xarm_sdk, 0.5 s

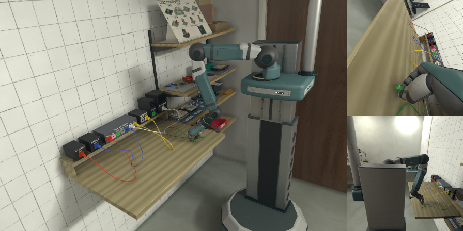R 223 -369 815, -24 -39 -89, 82 -57 3, 0, tips 14 36 124, 16 57 126, 6 44 65. Base. Camera 1315 436 1589, -69 -60 -40, -61 78 -11
arm.set_servo_cartesian([222.6, -368.7, 815.0, 178.1, 27.2, 54.7])
arm.set_gripper_position(0)
arm.move_thumb(14.1, 35.6, 124.5)
arm.move_index(16.1, 57.0, 125.9)
arm.move_middle(6.3, 43.8, 65.5)
base.move(0.0, 0.0, 0.0)

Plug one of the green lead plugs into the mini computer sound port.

arm.set_servo_cartesian([221.8, -371.2, 814.6, 179.5, 12.7, 39.3])
arm.move_thumb(14.9, 41.6, 122.5)
arm.move_index(16.9, 49.7, 123.7)
arm.move_middle(6.4, 44.6, 65.0)
base.move(-0.1, 0.0, 0.0)
